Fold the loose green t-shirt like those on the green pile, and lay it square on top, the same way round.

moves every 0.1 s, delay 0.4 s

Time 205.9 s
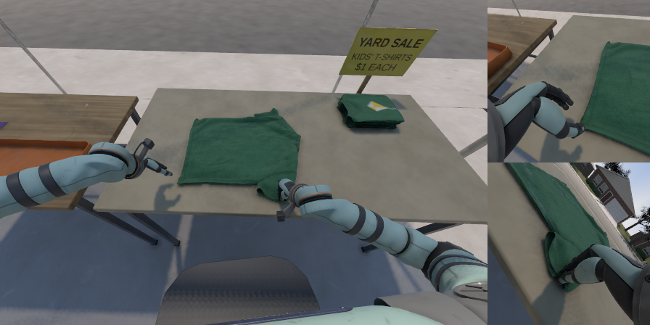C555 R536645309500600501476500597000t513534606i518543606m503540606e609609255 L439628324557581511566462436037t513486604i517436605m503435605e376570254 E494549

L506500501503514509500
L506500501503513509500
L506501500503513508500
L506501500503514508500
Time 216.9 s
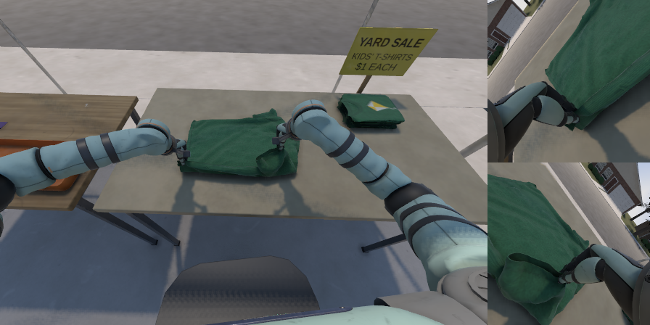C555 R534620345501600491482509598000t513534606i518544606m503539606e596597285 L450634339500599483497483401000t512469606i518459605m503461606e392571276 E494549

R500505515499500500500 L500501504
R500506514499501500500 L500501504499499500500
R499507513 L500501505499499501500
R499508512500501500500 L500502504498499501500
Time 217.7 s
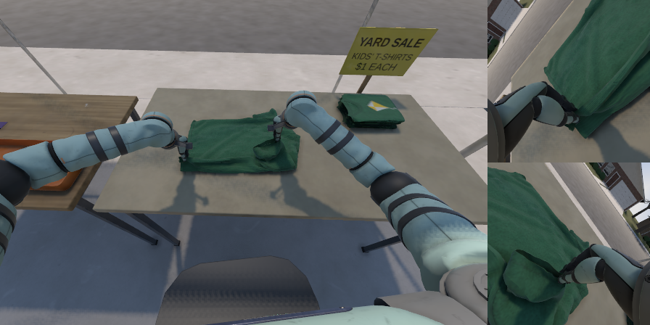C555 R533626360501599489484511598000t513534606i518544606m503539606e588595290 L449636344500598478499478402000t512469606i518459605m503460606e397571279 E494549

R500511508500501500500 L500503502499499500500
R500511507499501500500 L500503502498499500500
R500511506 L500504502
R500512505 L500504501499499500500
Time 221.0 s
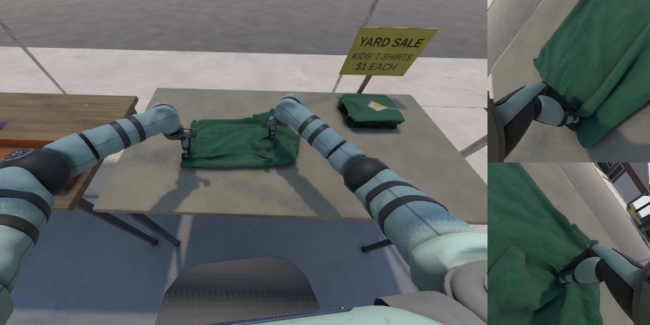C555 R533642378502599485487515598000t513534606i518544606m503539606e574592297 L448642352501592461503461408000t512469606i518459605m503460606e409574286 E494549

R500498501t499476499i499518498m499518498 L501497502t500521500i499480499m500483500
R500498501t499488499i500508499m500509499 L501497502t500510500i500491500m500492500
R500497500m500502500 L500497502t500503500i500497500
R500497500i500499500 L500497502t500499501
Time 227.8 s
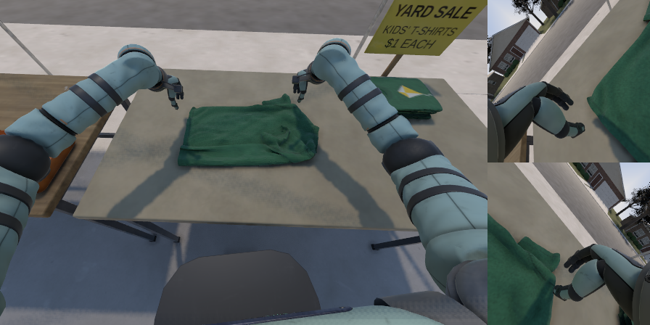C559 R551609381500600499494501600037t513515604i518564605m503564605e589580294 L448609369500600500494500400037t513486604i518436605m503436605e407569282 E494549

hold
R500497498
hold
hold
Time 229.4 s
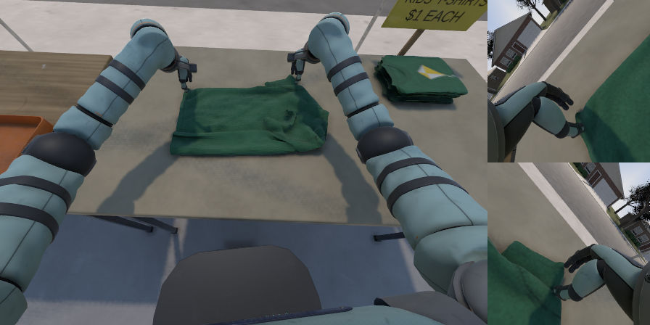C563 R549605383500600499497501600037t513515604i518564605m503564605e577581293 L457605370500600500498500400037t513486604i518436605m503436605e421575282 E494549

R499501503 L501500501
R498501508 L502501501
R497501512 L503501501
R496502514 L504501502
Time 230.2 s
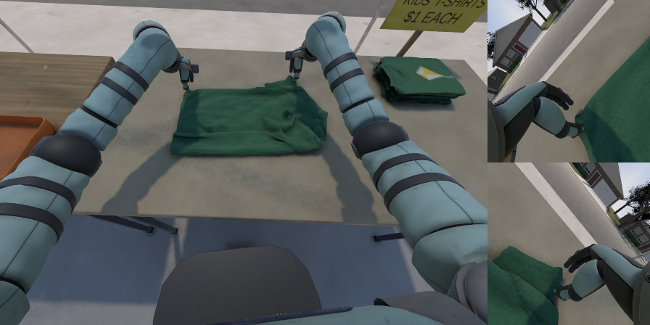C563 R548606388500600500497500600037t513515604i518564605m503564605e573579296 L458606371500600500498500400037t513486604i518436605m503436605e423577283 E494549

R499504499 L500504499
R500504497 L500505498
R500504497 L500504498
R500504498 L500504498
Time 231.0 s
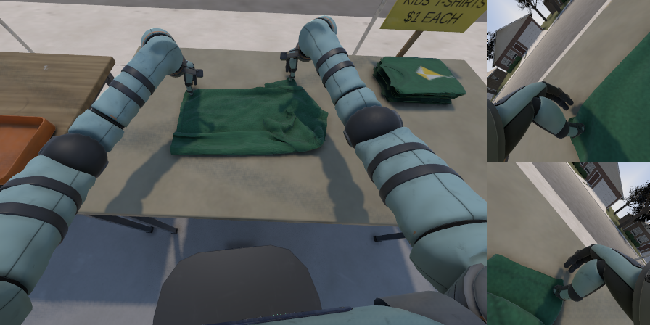C563 R546611394500600500497500600037t513515604i518564605m503564605e567572299 L460611373500600500498500400037t513486604i518436605m503436605e426577283 E494549

L500498498
R500499497
R500500497 L500500498
R500500497
R500500498 L500501499
R500500498 L500501499
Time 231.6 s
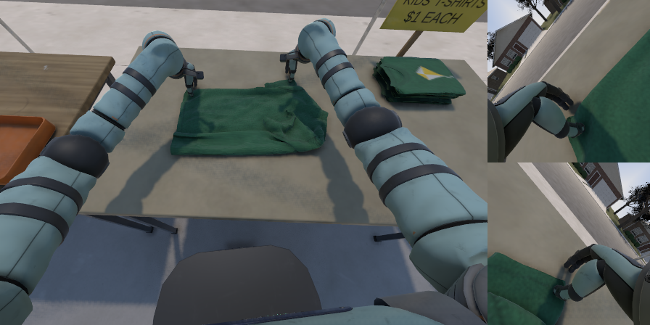C563 R546612394500600500497500600037t513515604i518564605m503564605e566573299 L460612373500600500498500400037t513486604i518436605m503436605e426578283 E494549

R500501497 L500501498
hold
Rt500500501
Rt500499501
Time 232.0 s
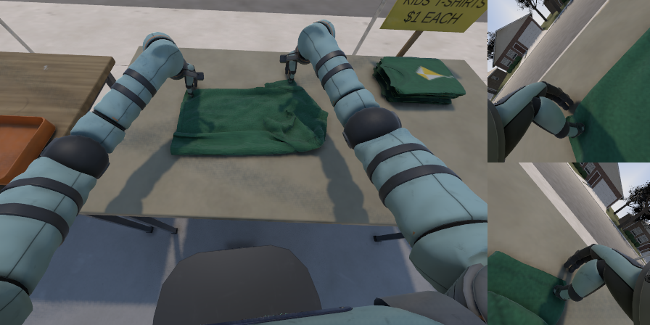C563 R546613394500600500497500600037t513515604i518564605m503564605e566573299 L460612373500600500498500400037t513486604i518436605m503436605e426578283 E494549

hold
R500500498
hold
hold
R500498497t501498500
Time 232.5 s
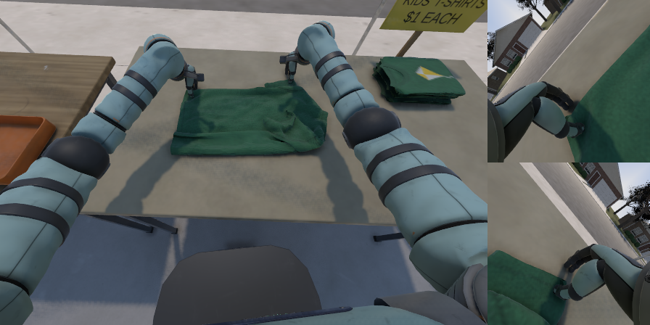C563 R546613395500600500497500600036t512515604i518564605m503564605e566573299 L460613373500600500498500400037t513485604i518436605m503436605e426579283 E494549

R500496497
R500494497
R500493496 Lt499500501
R500495494t500501500
R499497493
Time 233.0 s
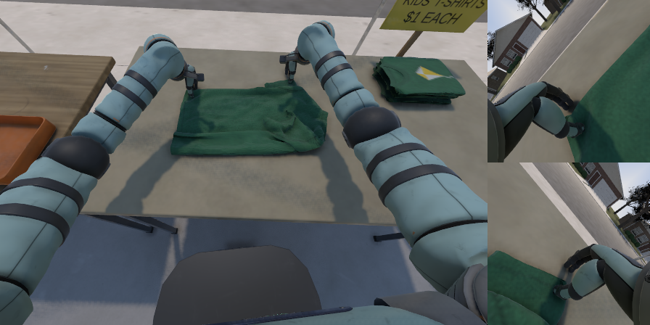C563 R546613394500600500497500600036t512515605i518564605m503564605e566573299 L460613373500600500498500400037t513485604i518436605m503436605e426579283 E494549

R498498492
R498499492 Lt500501500
R499500495
R500501498
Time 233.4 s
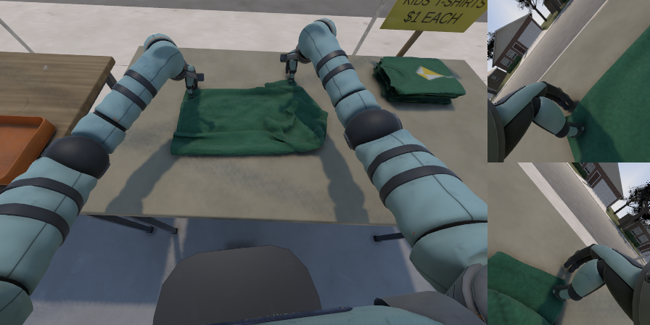C563 R546611393500600500497500600038t513514605i518564605m503564605e568574299 L460613373500600500498500400037t513485605i518436605m503436605e426578283 E494549

R499501498 Lt500501499
R499501498
R500501498
R500501498
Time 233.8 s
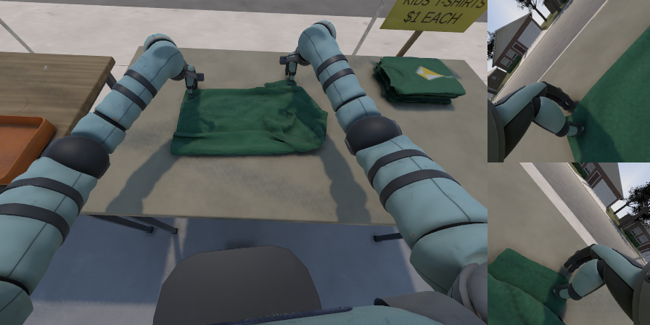C563 R546612391500600500497500600037t513514605i518564605m503564605e569577298 L460613373500600500498500400037t513485605i518436605m503436605e426578283 E494549

hold
R500500498t499500500
hold
hold
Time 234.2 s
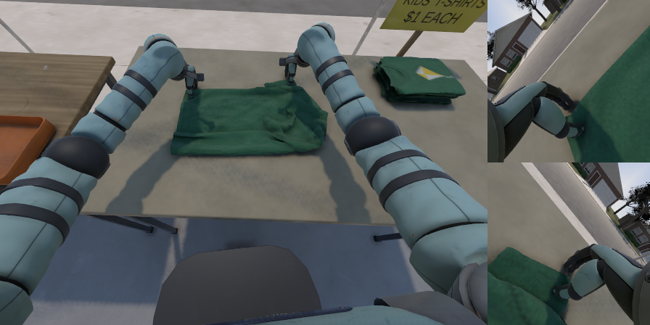C563 R546613391500600500497500600037t513514605i518564605m503564605e569577297 L460613373500600500498500400037t513486604i518436605m503436605e426578283 E494549

L500499499
L500500499
Lt500500501
hold
L499501499
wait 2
L500501499
hold
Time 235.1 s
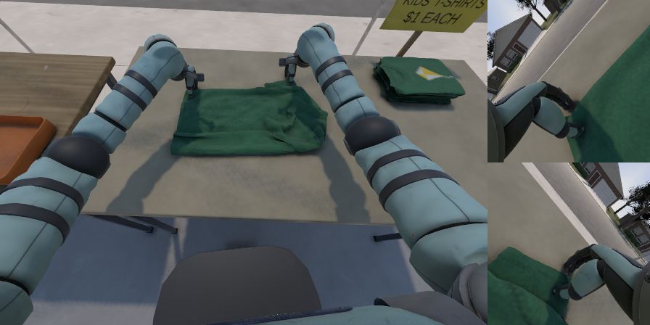C563 R546613392500600500497500600037t513515605i518564605m503564605e569577298 L460613373500600500498500400037t513486605i518436605m503436605e426579284 E494549

hold
Rt499503500i500498500m500497500 Lt500496500i500502500m500503500
R500500497t500505500i500495500m500495500 L499500497t500494500i500505500m500505500
Rm500495500 L499500496m500505500
R501501496t500505500i500496500m500495500 L500501496t500494500i500505500m500505500
R501501496t500505500i500496500m500495500 L500500496t500494500i500504500m500505500
R500500496t500504500i500496500m500495500 L500500496t500494500i500504500m500505500
R500501496t500504500i500496500m500494500 L500501497t500494500i500504500m500506500
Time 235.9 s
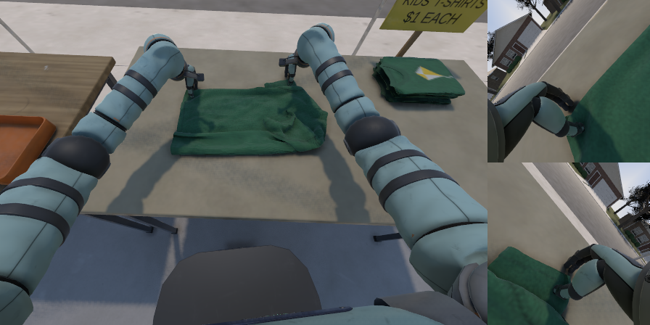C563 R546613391500600500497500600033t513516605i518562605m503562605e569577298 L460613373500600500498500400034t513484605i518437605m503438605e426579284 E494549

R500501496t500504500i500496500m500494500 L500501497t500494499i500504500m500506499
R500501496t500504500i500496500m500494500 L500500496t500494499i500505500m500506499
R501501497t500504500i500496500m500494500 L499500496t500494500i500505500m500505500
R501501497t500504500i500495500m500494500 L499501496i500505500m500504500
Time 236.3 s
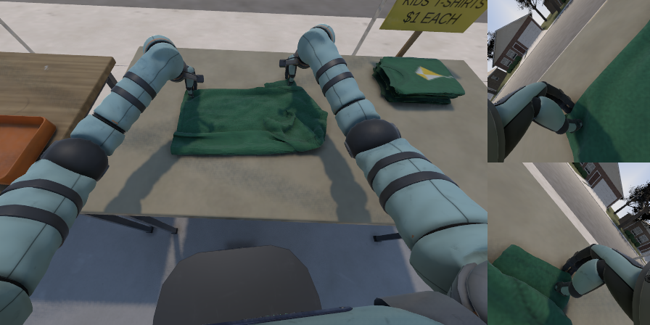C563 R546613390500600500497500600023t513521605i518557605m503556606e570579297 L460613372500600500498500400022t513478605i518443605m503444606e425580283 E494549

R500501496t500504500i500495500m500494499 L500500496t500496500i500505500m500504500
R500501496t500504500i500495500m500494499 L500501496t500495500i500505500m500505500
R500501496t500504500i500495500m500494499 L499501496t500495500i500506500m500505500
R500501496t500504500i500495500m500495500 Lt500495500i500506500m500505500
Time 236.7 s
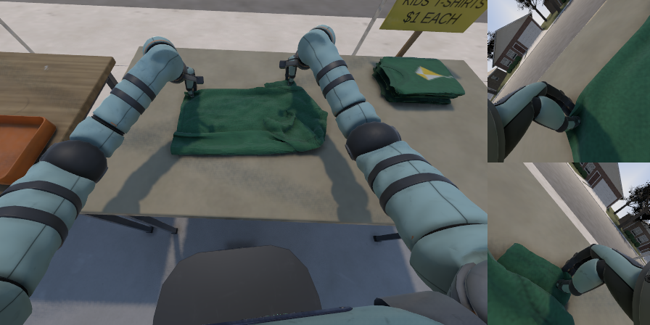C563 R546613389500600500497500600013t513525604i518552605m503549606e571580297 L460613371500600500498500400010t513472604i518448605m503451605e424580282 E494549

Rt500505500i500494500m500495500 L499501498t500494500i500508499m500506500
Rt500505500i500494499 L500501498t500498499i500509498m500507499
Rt500505500i500494498 Lt501488496i499510497m501506497
Rt500509497i499493497m501495497 Lt503472489i497519492m501511494
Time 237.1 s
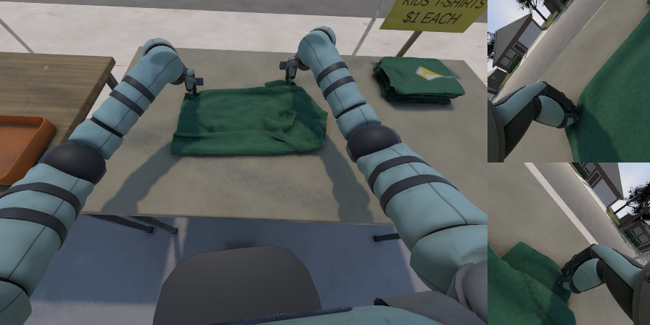C563 R546613388500600500497500600002t513530604i518547606m503543605e571581296 L460613369500600500498500400002t512468605i518452606m503454606e423581281 E494549

Rt502523490i498484493m501489494 Lt506458478i496525486m502515490
Rt504535480i496476487m502485491 Lt507456474i496527484m502516490
Rt505538476i497474485m501484490
hold
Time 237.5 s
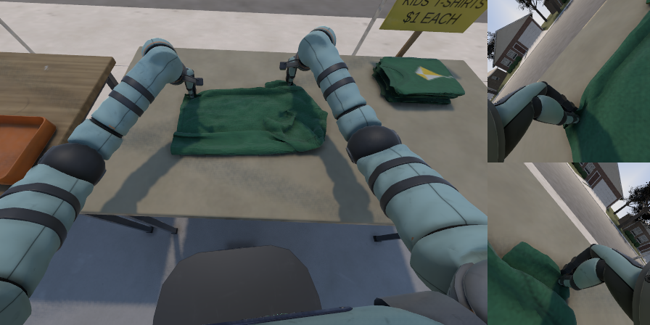C563 R546613388500600500497500600000t513532605i518543606m503541607e572581296 L460613369500600500498500400000t512469606i519457606m503457607e423581281 E494549

Lt506458475
R501501499
hold
hold
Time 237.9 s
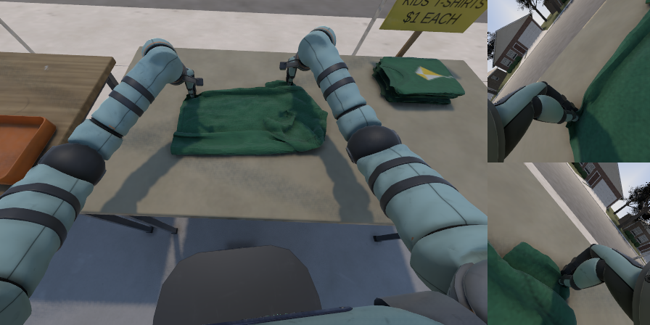C563 R546613388500600500497500600000t513532605i518542605m503540606e572581296 L460613369500600500498500400000t513466606i518458606m503459606e423581281 E494549

hold
Re501497502
R500501499e508491503
Re513486504
Re513483505
Re512482505
Re510481505
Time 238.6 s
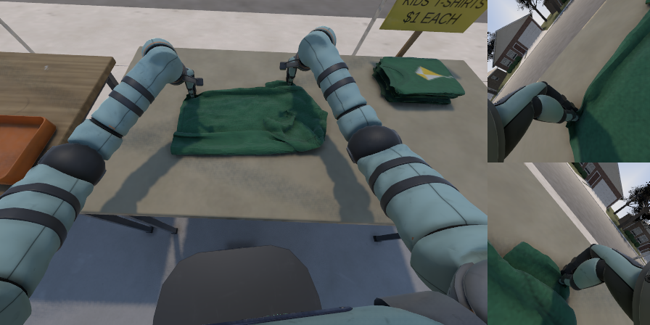C563 R546613388500600500497500600000t513533605i518542605m503540606e572581296 L460613369500600500498500400000t513466606i518457606m503459606e423581281 E494549

Re507483504
hold
hold
hold
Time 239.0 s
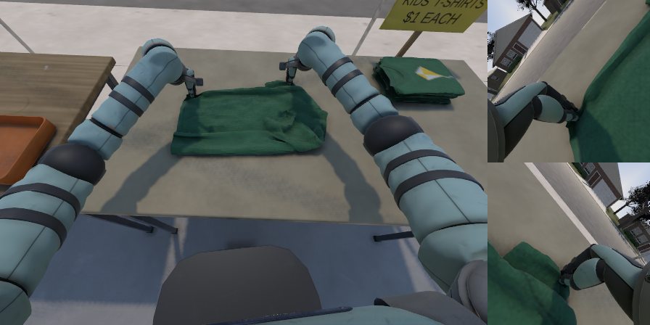C563 R546613388500600500497500600000t513533605i518542605m503540606e579574297 L460613369500600500498500400000t513466606i518457606m503459606e423581281 E494549

R500494497 L499499499
R500487496501499500500 L499496498501500500500
R500483495502499500500 L500494497502500500500
R500482493 L500492496502500500500
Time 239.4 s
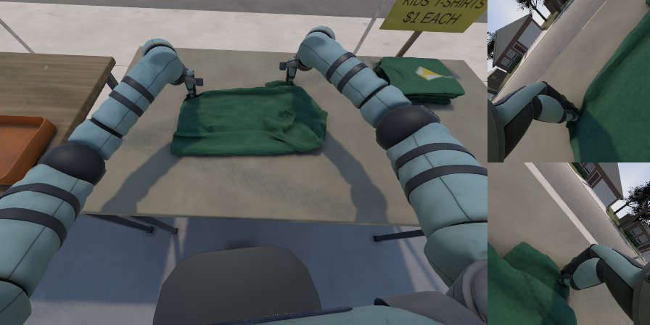C563 R546613388500600500497500600000t513533605i518542605m503540606e581570298 L460613369500600500498500400000t513466606i518457606m503459606e423581281 E494549

R500482491501499500500 L500492495502500500500
R500483491501499500500 L500493495502500500500
R499484492501499500500 L500493496502500500500
R500484491502499500500 L499494496502500500500
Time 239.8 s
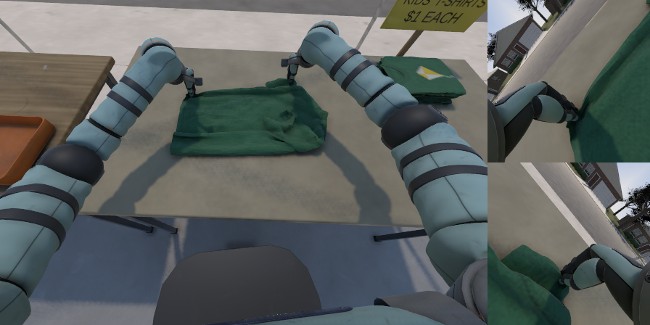C563 R546609386500600501496499600000t513533605i518542605m503540606e584569297 L460612368500600501498501400000t512466606i518457606m503459605e422582280 E494549

R499485490 L499494495502501500500
R500485489501500500500 L500493495502501500500
R499485488501499501500 L500493495502500500500
R500486488501499501500e509494498 L500494494502500500500
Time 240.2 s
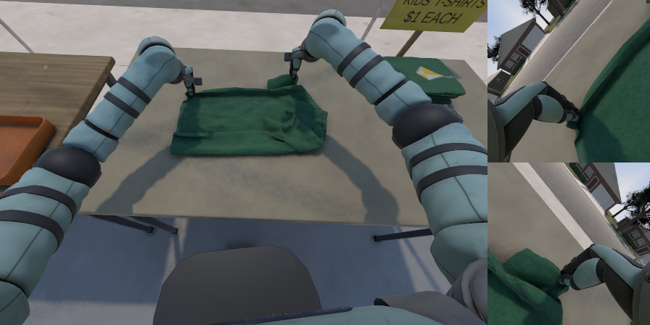C563 R546602383500600503495497600000t513533605i518542605m503540606e588567296 L460609367500600504498504400000t513466606i518457606m503459605e420582280 E494549

R500487488501499500500 L500495494
R499488487501499500500 L500495494501500500500
R499488486501499500500 L500495494502500500500
R499489485501499500500 L500495494502501499500
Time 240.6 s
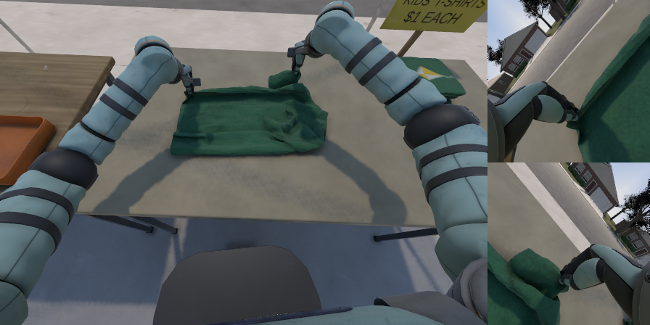C563 R546596379499600505494495600000t513533605i518542605m503540606e593566294 L460607365500600508497508400000t513466606i518457606m503459605e419583278 E494549

R500489485501499500500 L500495494502501499500
R500490485501499500500 L500495493502500500500
R499492485 L500496493502500500500
R499493485501500500500 L500496493502500500500
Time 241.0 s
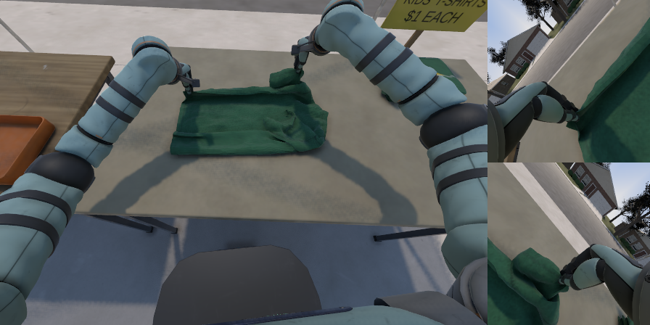C563 R546591373499600507492493599000t513533605i518542605m503540606e597563293 L460605363500599510497510401000t513466606i518457606m503459605e417584277 E494549

R500493485502499500500 L500496493502500500500
R499494484 L500497493
R499495484501499501500 L500497493502500500500
R499496484 L500497493
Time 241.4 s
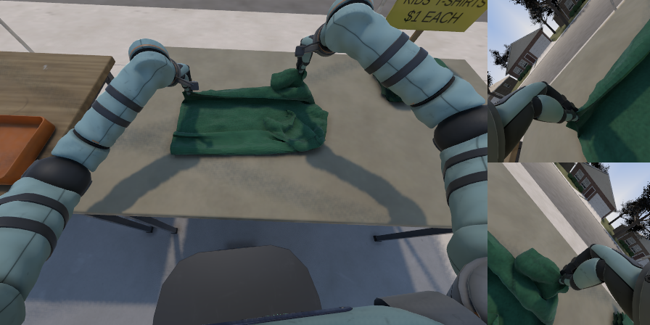C563 R545587367499600509491491599000t513533605i518542605m503540606e602562290 L460603361501599513496513401000t513466606i518457606m503459605e415585275 E494549

R500497484501499500500 L500498493502501500500
R499498484 L500498493
R499499484501499500500 L500499493502500499500
R499500484502499500500 L499499494502500499500
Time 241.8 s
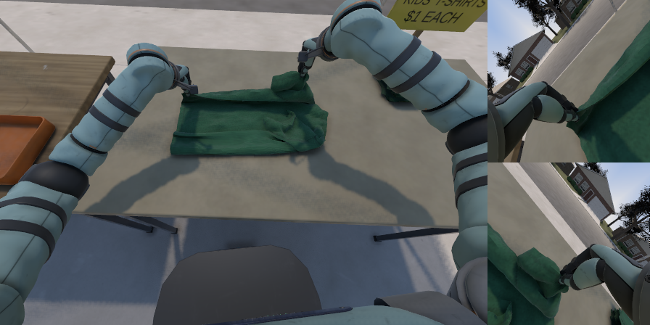C563 R545585361498599512490488599000t513533605i518542605m503540606e606562288 L460603358500599516496516401000t513466606i518457606m503459605e413587274 E494549

R500501484 L499499494502500500500
R500502484501499500500 L500500493502500500500
R499503485 L501500493502501500500
R499504485501500500500 L500500494
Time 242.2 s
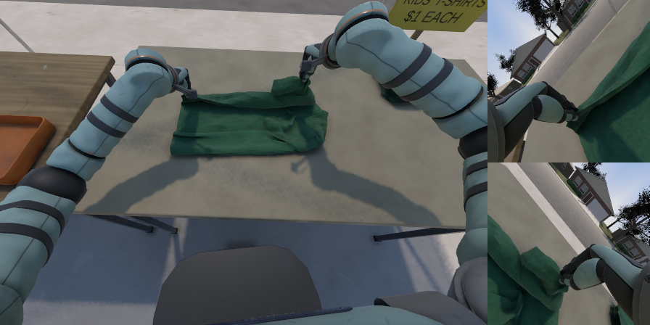C563 R545585354498599513489487598000t513533605i518542605m503540606e610561285 L460602356501598519495519402000t513466606i518457606m503459605e412588272 E494549

R499505485501499500500 L499501494502500500500
R500506486501499500500 L500501493
R500506487501499500500 L500501494502500500500
R499507487501499500500 L500501494502500500500
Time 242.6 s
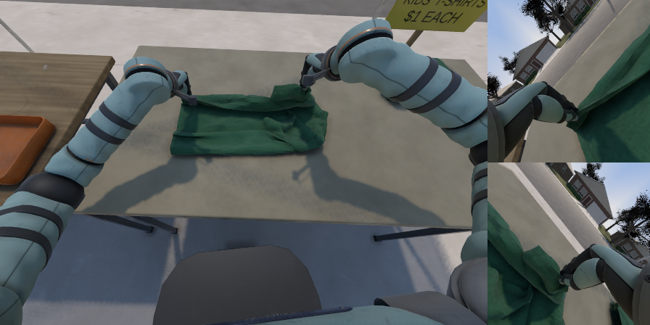C563 R545587348498599516488484598000t513533605i518542605m503540606e613562282 L460603354501598522495522403000t513466606i518457606m503459605e410590270 E494549

R499508487 L500502494502500500500
R499509487501499500500 L500502495502501500500
R499510488 L500502495502501500500
R500511489501499501500 L499503495502500500500
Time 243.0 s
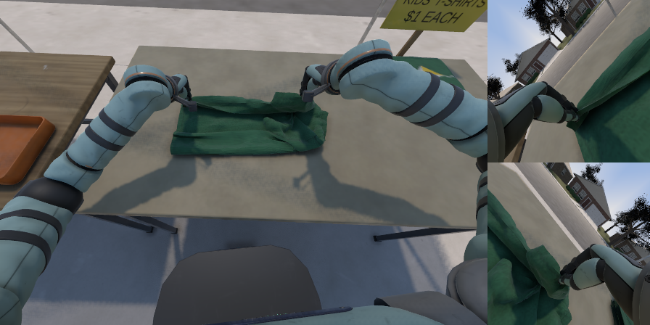C563 R545590342498598517486482598000t513533605i518542605m503540606e616563278 L460604352501597524495524403000t513466606i518457606m503459605e409592268 E494549

R500511490502499501500 L499503496502500500500
R499511491 L500503496502500499500
R499512492501499500500 L500503495502500500500
R500512492501499500500 L500504496502500500500
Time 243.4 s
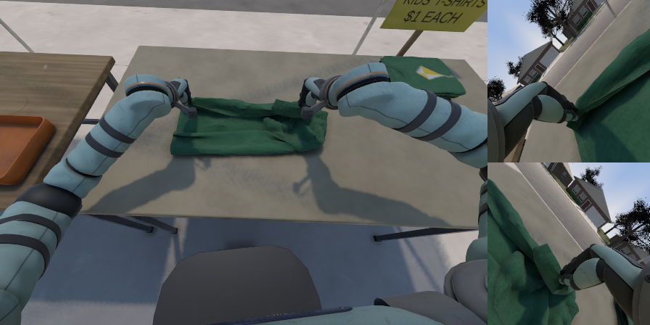C563 R545594337497598519485481597000t513533605i518542605m503540606e618565276 L460605350501596527494527404000t513466606i518457606m503459605e408594265 E494549

R500512492502499500500 L500504497
R500513493 L500504496502501500500
R499514495501500500500 L500503497
R499512496501499500500 L499503498502500500500
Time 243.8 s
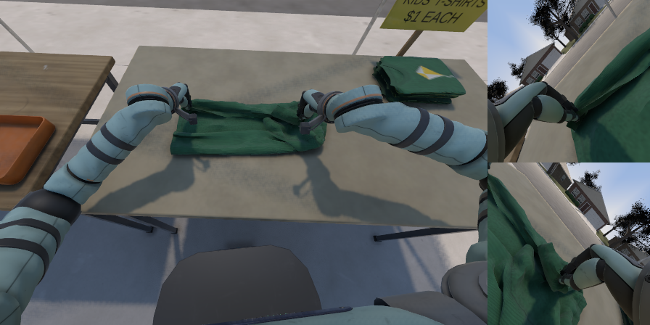C563 R545600333496598521484479596000t513533605i518542605m503540606e619569272 L460607348501595530494530405000t513466606i518457606m503459605e407596263 E494549

R500507497501499500500
hold
L500499499
hold
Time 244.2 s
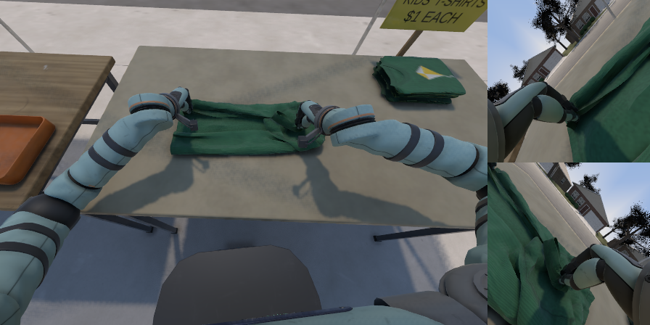C563 R545607331496597523483477596000t513533605i518542605m503540606e620573270 L461610347502595532493533406000t512466606i518457606m503459605e407597261 E494549

hold
hold
R499498499
hold
hold
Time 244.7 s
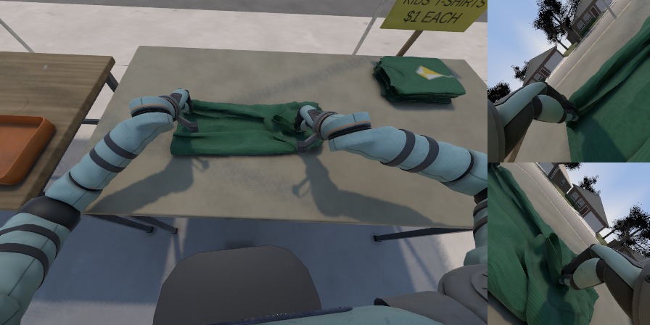C563 R545609331496597524483476595000t513533605i518542605m503540606e620574268 L460610347502594534493534406000t512466606i518457606m503459605e407598260 E494549

hold
R500497501 L499498497
R500495502 L499497496
R501495502 L499497496
R501495502 L499497496
R501495503 L499497495
R501494503 L500497495
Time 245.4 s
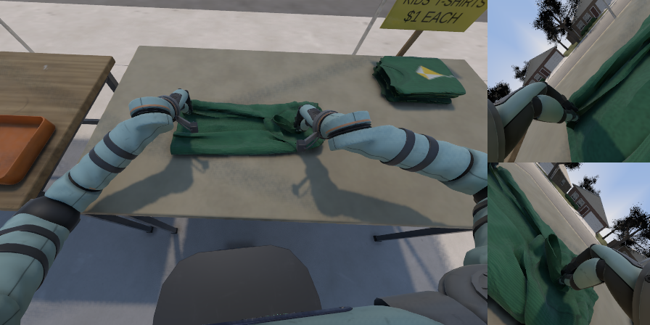C563 R545608331496597524483476595000t513533605i518542605m503540606e620574269 L460610347501594534493534406000t512466606i518457606m503459605e406598260 E494549

R500494502 L499497496
R500495502 L499497496
R500498502 L499498495501500499500
R500501501 L499499495
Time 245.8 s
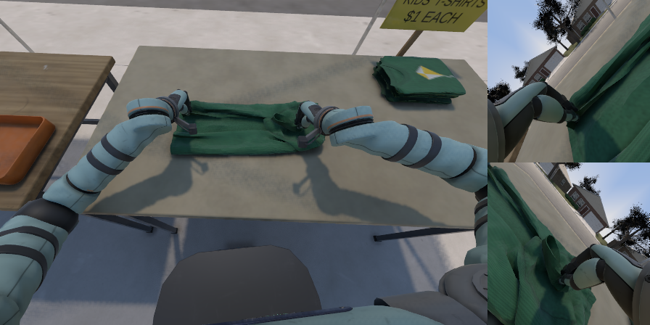C563 R545607333496597524483476595000t513533605i518542605m503540606e620573269 L460610345502594534493534406000t512466606i518457606m503459605e406598259 E494549

R499502501 L499500496502500500500e497499497
R499502501 L499501496
R500502501 L499500495502500500500
R500502501 L499500495
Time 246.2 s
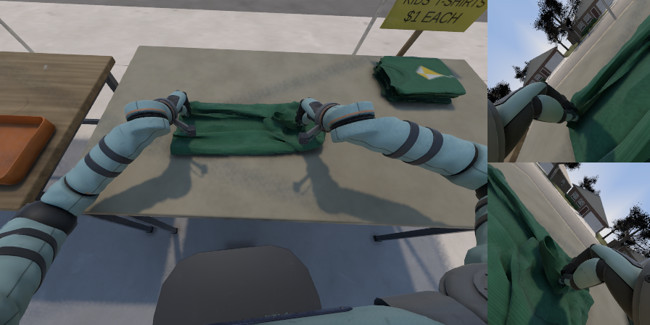C563 R545606334496597524483476595000t513533605i518542605m503540606e620572270 L460609344502594534494534406000t512466606i518457606m503459605e405598258 E494549

R499502501 L499500496502500500500
R499502501 L499501496
hold
R500499500
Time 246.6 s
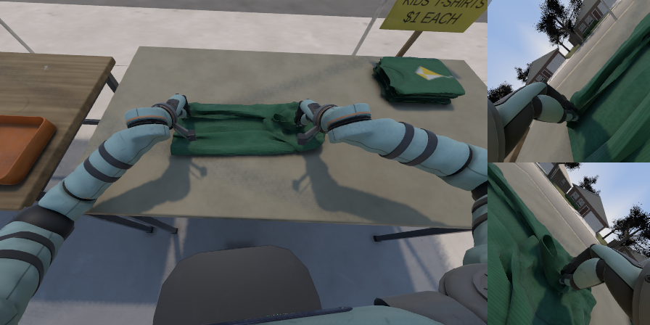C563 R545608335496597524483476595000t513533605i518542605m503540606e619573270 L460610342502593537494537407000t512466606i518457606m503459605e404599257 E494549

L500498499
hold
hold
hold
hold
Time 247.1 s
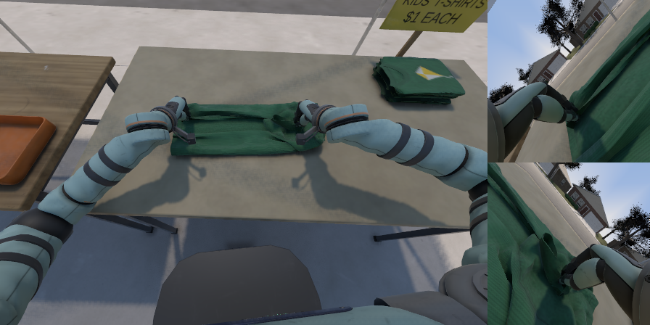C563 R545609336496597524483476595000t513533605i518542605m503540606e619574270 L459611341502592538494538408000t512466606i518457606m503459605e403600255 E494549

hold
R499498497t505537477 L500498497
R499498496t504531483i498480489m501490493 L500498496t505465481i497521488m501508494
R500498496t501509495i499499498m500506498 L499497496t502488494i499502498m500494499
R500498495t500487500i500517501m500519500 L499497496t500514499i499484500m500483500
R500498495t500481500i500520500m500522499 L500498496t500521499i499480500m500478501
R500498496t501477501i500522499m500519500 L500498496t501524499i499478499m501479500
R499498496t500487500i500512499m500510499 L500497496t500514499i500488499m500489500
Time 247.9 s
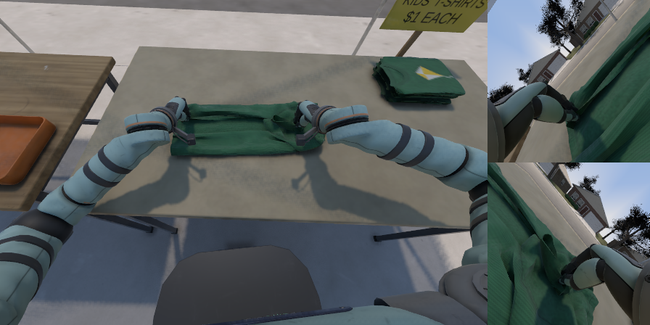C563 R545609335496597524483476595000t513533605i518542605m503541606e619574270 L459611341502592538494538408000t513466606i518457606m503459605e403600255 E494549

R499498495t500496500i500504500m500503500 L499497496t500504500i500497500m500497500
R500499495 L499498496i500501500
R500498495 L500498496
R500498496i500499500 L500497496
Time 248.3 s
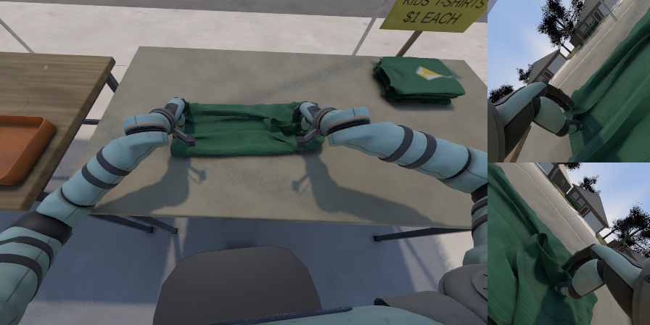C563 R545609333496597524483476595034t513516605i518563605m503563605e619574269 L459610339502592538494538408035t513484604i517436605m504436605e403600254 E494549

R500498496 L500497495
R500498496 L500498495
R499497495 L499497495
R499495490 L499494493
